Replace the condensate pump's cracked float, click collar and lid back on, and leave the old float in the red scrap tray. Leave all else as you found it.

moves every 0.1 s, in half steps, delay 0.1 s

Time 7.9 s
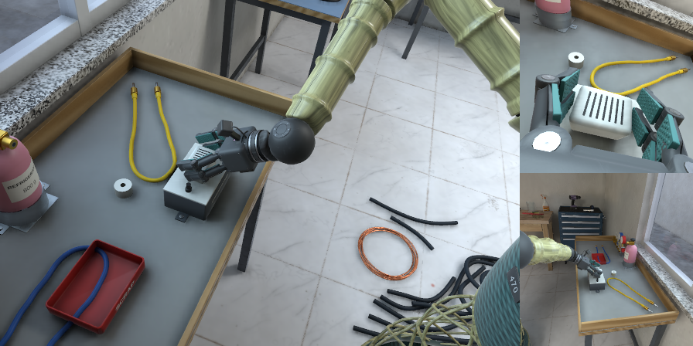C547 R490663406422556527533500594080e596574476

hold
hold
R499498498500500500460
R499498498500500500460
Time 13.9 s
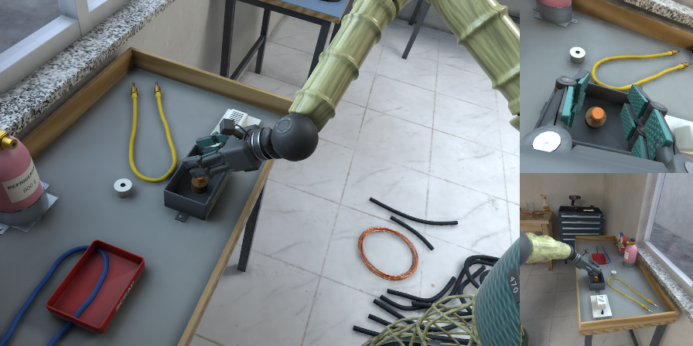C547 R493663405425560527533500594055e598572476

hold
hold
R499512498500500500487
R499526498500500500479
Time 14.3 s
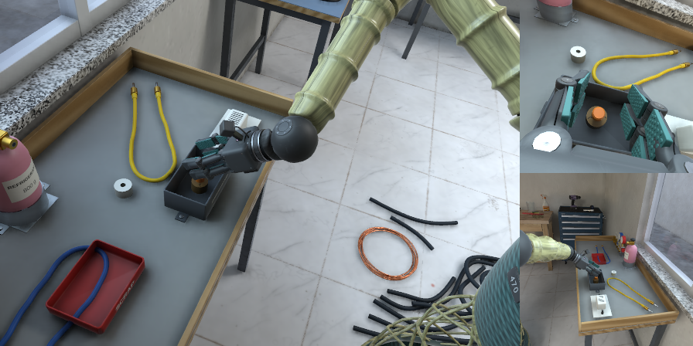C547 R493663405425560527533500594055e597572476

R500532500
R500530500
R502526499
R500518500
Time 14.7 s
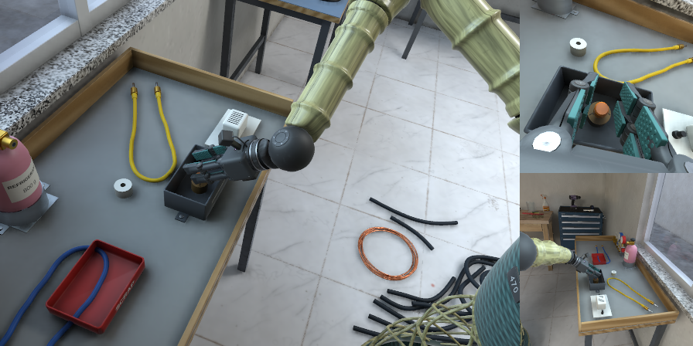C547 R492670405425560527533500594034e595575476

R500508500
hold
R502500499500498500466
hold
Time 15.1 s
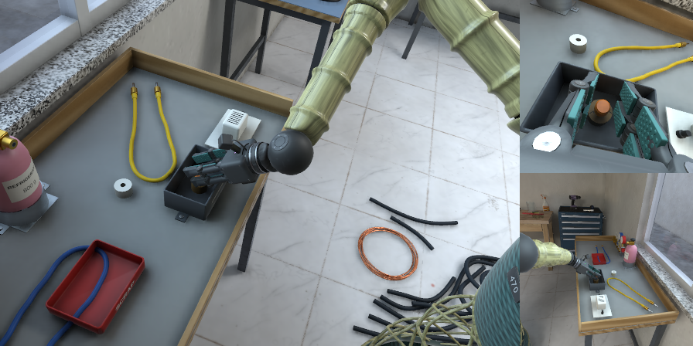C547 R492671405425560527533500594034e594577476

hold
hold
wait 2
R499486498
R499472498
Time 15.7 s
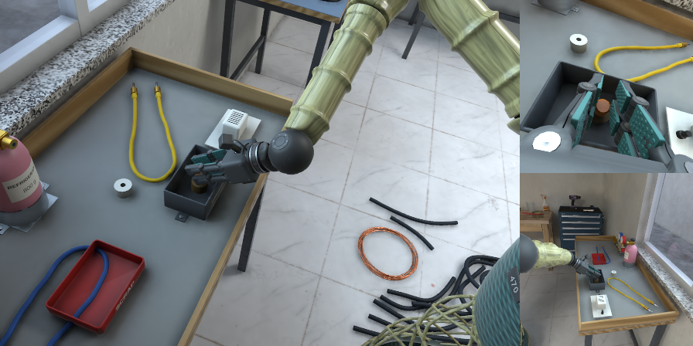C547 R493672405425560526533500595021e594577476

R499452494
R501444487
R500462465
R498474442
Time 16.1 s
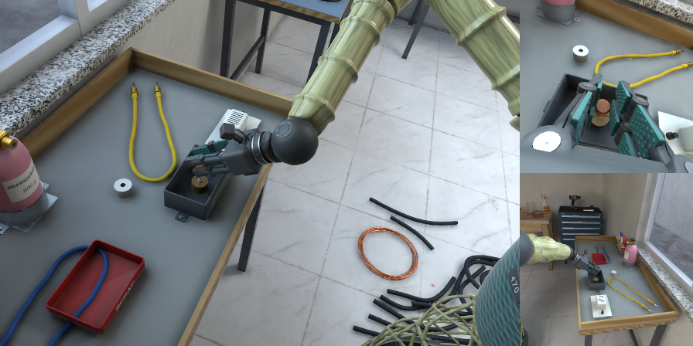C547 R492662402424560526532500595021e596571474

R499486419
R499494402
R499500397
R499502397
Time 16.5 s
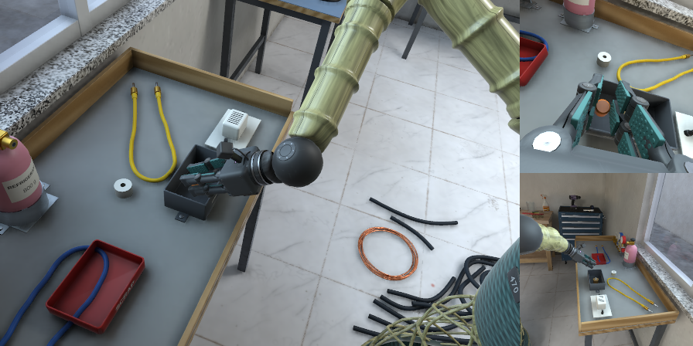C547 R492660382424560526533500594021e584568460

R500508403
R499516415
R499540439
R501564462
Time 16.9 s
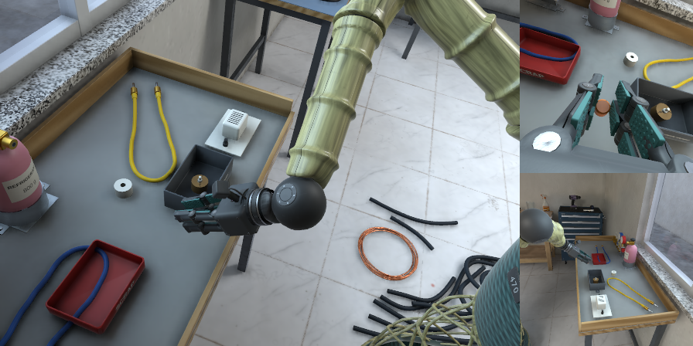C547 R492663366425560527533500594021e576568448

R500574485
R501566497
R502548499
R502528499500500500517
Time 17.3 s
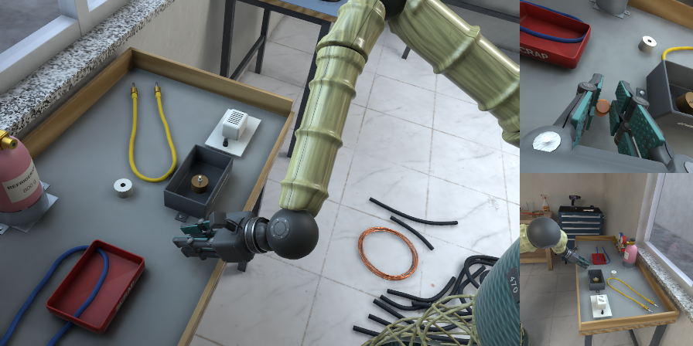C547 R492678362424560526533500595021e569577443

R500512500
hold
hold
hold
hold
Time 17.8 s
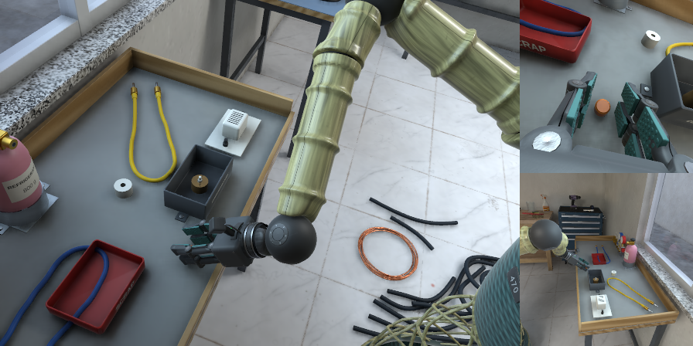C547 R492680362424560526533500595038e567579442

R500478500
R500452500
R501426502e526450508
R501416508499500498504
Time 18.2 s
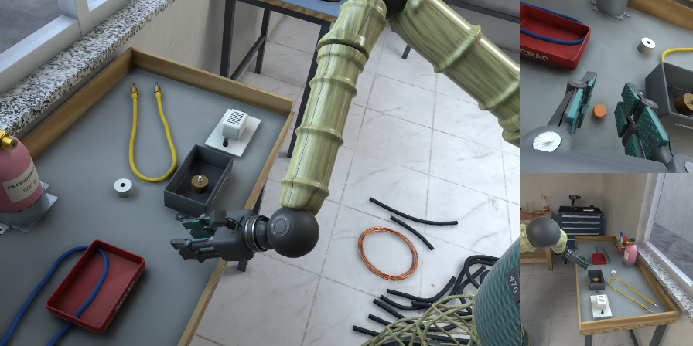C547 R492673363424560526533500595038e569576443

R500428533498500496500
R498450563497500493507
R497476589496500491500
R496492603497500488506
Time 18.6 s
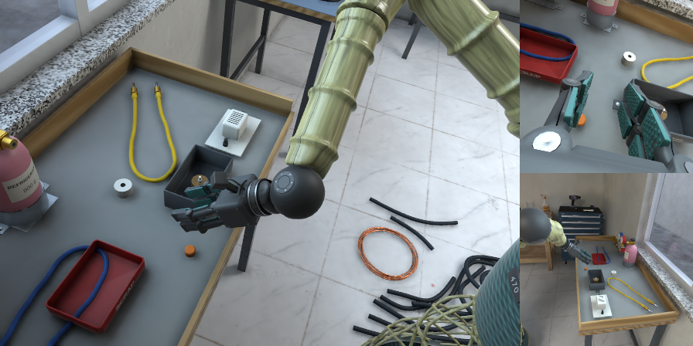C547 R492660372427563525532500595047e578567451

R497500609497500488500
R497500609497502488504
R498504597497502488500
R498512582496500491500
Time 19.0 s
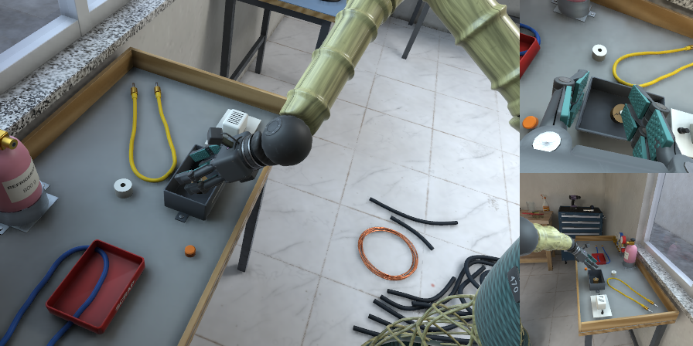C547 R491660396433570524533500594058e591568468

R500524553498500495500
R501532526
R499522507
R500508500
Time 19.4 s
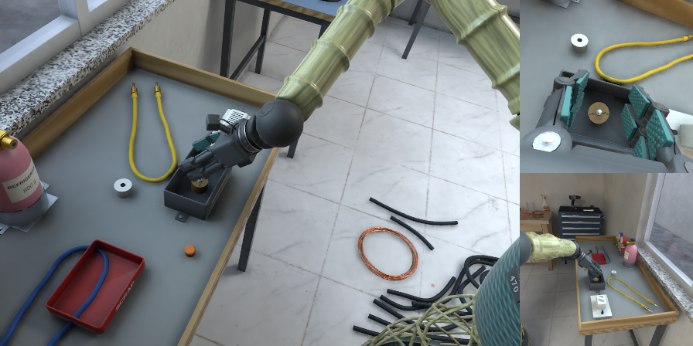C547 R491665406436573522533500594058e597572476

hold
hold
R499516498500500500496
R499532498500500500492
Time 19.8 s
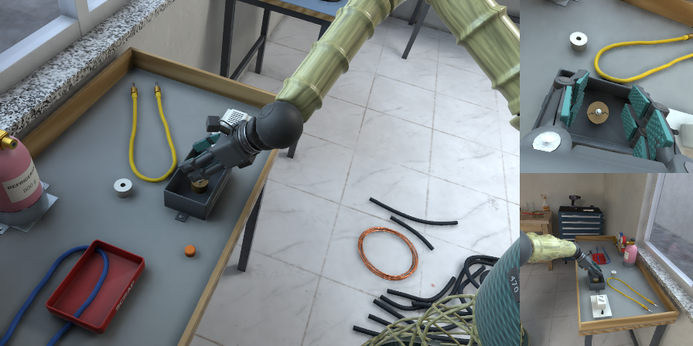C547 R491666406435573523533500594058e597572476

R500544500
R500548500
R502540499
R502524499
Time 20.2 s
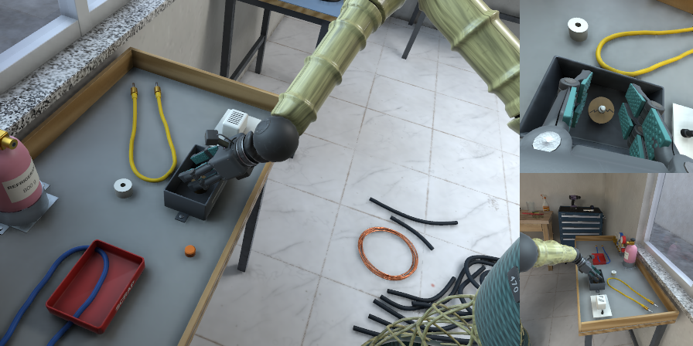C547 R491675406436573523533500594050e594576476

R502510499
hold
hold
R500498500500500500482
hold
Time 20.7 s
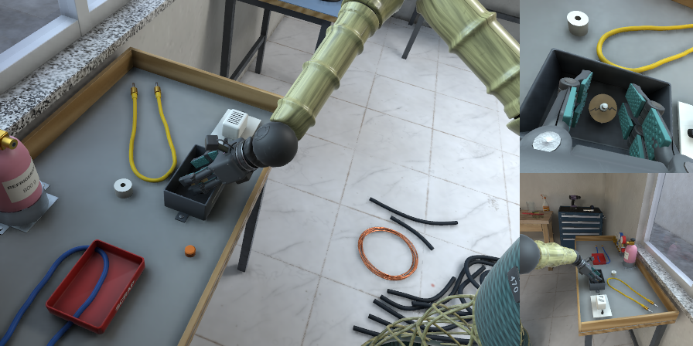C547 R491678406435573522533500594050e593578476

hold
R499500498
hold
hold
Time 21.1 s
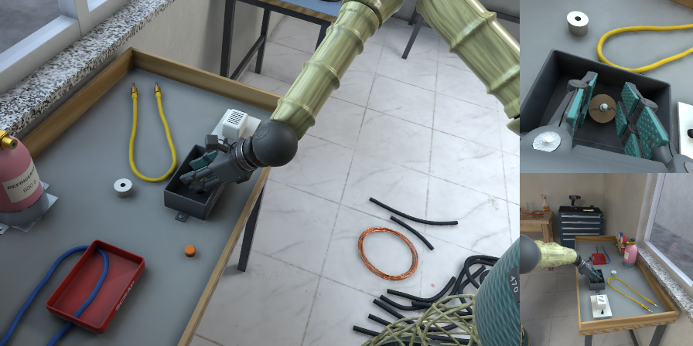C547 R491677406435573522533500594037e593578476

hold
R500478500
R499452498
R497430493
R491424484
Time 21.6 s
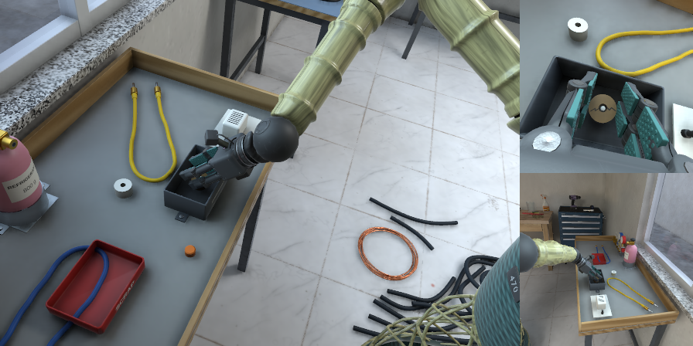C547 R491673406435573522533500594037e595575476

R474440461500498500500
R457466438500496500500
R442488421502494499500
R437496410
